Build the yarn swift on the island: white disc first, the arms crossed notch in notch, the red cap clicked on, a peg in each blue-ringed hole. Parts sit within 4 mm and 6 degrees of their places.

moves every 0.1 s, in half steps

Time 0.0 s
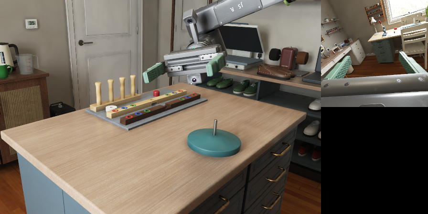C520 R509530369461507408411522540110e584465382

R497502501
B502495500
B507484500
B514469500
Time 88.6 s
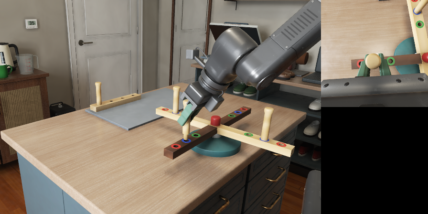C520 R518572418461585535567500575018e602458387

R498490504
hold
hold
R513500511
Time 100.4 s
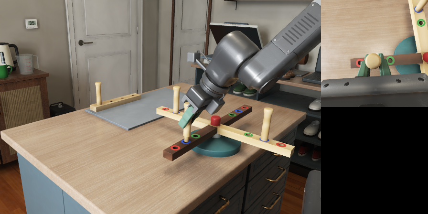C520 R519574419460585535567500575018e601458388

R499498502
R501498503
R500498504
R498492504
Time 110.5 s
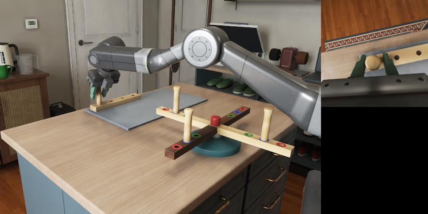C520 R441587515467585541577500564038e532527436

hold
hold
hold
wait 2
R498472504
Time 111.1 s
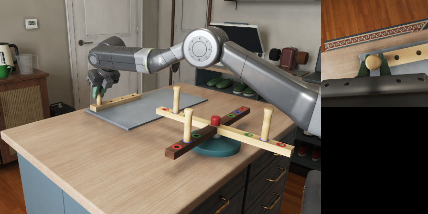C520 R441587515467585541577500564018e532527436

R502440501
R527428495499504502500
R555438487500508500500
R581458479500510500500
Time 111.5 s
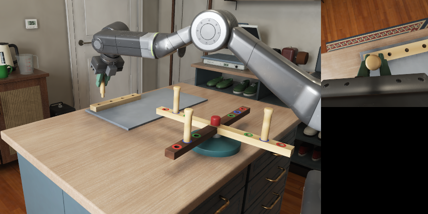C520 R448573513467585542579500561018e537513433

R595484473500514500500
R602498472498514499500
R603504470499514497500
R605506471499514497500
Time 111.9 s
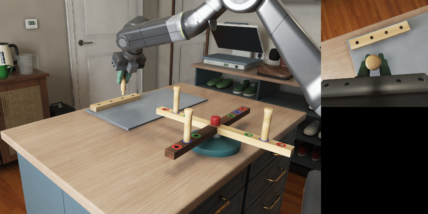C520 R470570506471585545585500553018e552491426

R603506470498516499500
R604506473498516499500
R604506473499514497500
R603506470499514497500
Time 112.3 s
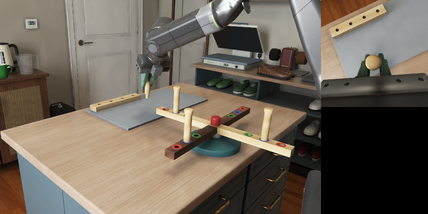C520 R493570499477585548590501543018e566477420

R603504470498514499500
R602504472498514499500
R602504472499516497500
R602504472499516497500
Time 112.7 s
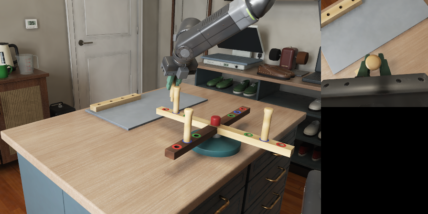C520 R516570491482585550594500533018e579468414

R602504472500514500500
R602504472500514500500
R603504470498514499500
R603504470498514499500
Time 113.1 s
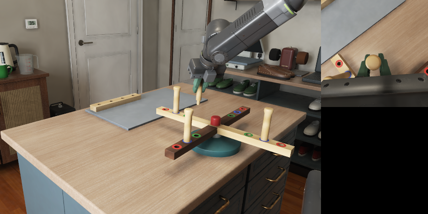C520 R539570484488585551597501522018e593462407

R602504472501514498500
R598504472499514497500
R590504475498514499500
R569504482500510500500
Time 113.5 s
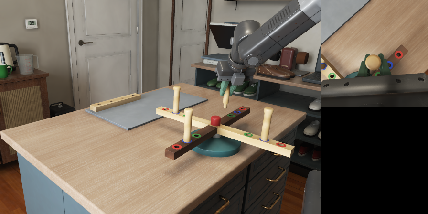C520 R561570477493585552599501512018e605458399

R545502490500506500500
R519502498
R504504502
hold
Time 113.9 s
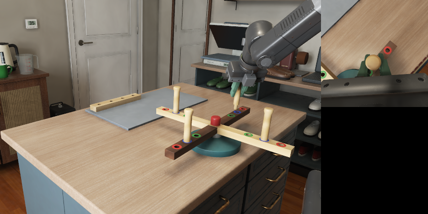C520 R567570475495585552600501509018e609458397

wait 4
R500502504
hold
hold
R499502502
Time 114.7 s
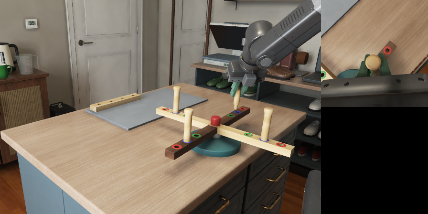C520 R567570475495585552600501510018e609457397

hold
R500504504
R507510508
R512518508
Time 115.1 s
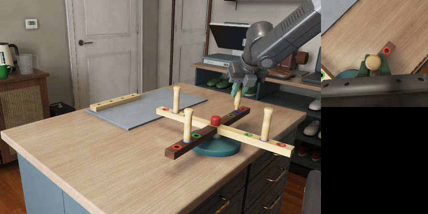C520 R568571476494585552600501509018e609458397

R508518506
R502514505
R500510504
R498508504
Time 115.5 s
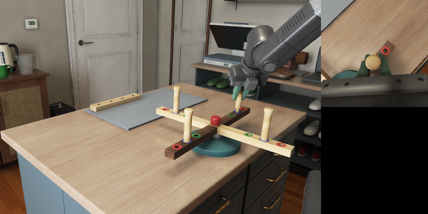C520 R569573476495585552600500510018e608458399

R499508502
R499508502
hold
hold
hold
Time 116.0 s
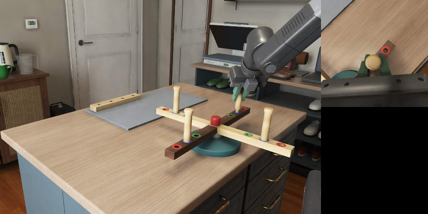C520 R569574476494585552600501510018e607458399

R497510505
R497516505
R497518505
R497516505
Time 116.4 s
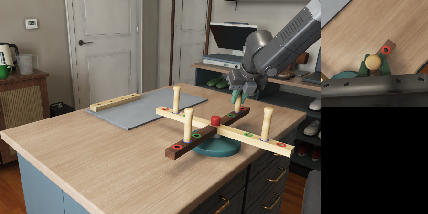C520 R569577476495585552600500510018e605458401

R497512505
R498506504
hold
hold
R498504504498500499510
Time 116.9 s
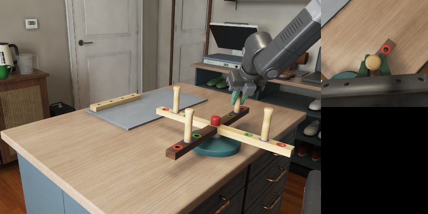C520 R568578476495585552600501510018e605459402

R498504504498500499504
hold
hold
R501502503500500500518
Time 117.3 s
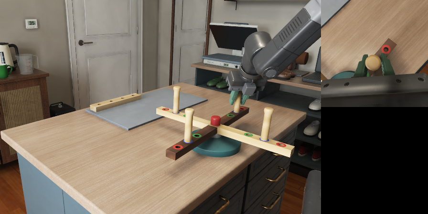C520 R568578476495585552600500510028e604459403

hold
hold
R498504504
hold
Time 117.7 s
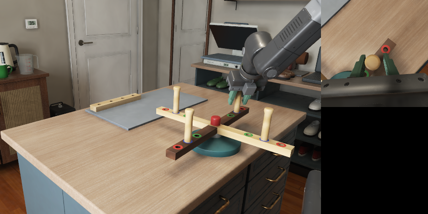C520 R569578476495585552600500510046e604459402

hold
R498496504
R500464504
R500428504
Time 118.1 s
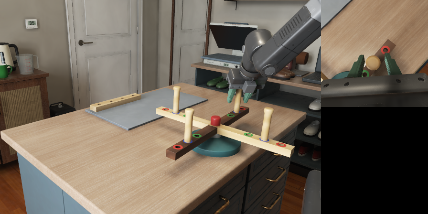C520 R568576477495585552600500509046e607458400

R500406500
R498398495
R498396490
R502402483
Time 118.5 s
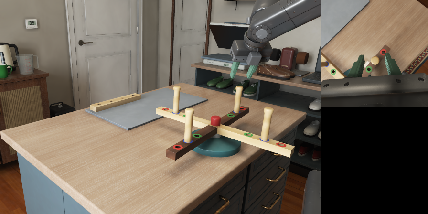C520 R568554475494585552600501510046e621456386

R503430466
R504462455
R503486470
hold
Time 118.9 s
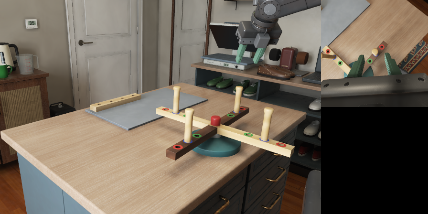C520 R570540466495585552600500510046e631457379

hold
hold
hold
hold
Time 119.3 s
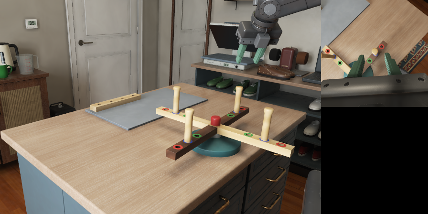C520 R570540467495585552600500510046e631457379

hold
hold
hold
hold
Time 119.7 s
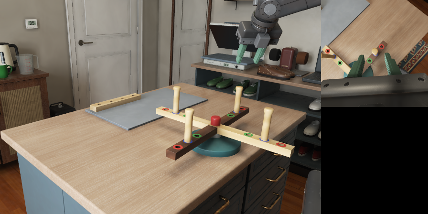C520 R570540467495585552600500510046e631457379

hold
hold
hold
hold
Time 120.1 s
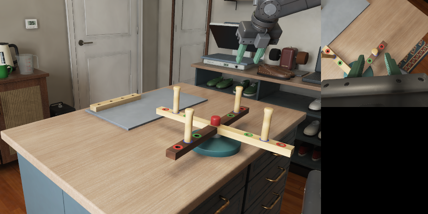C520 R570540467495585552600500510046e631457379

done
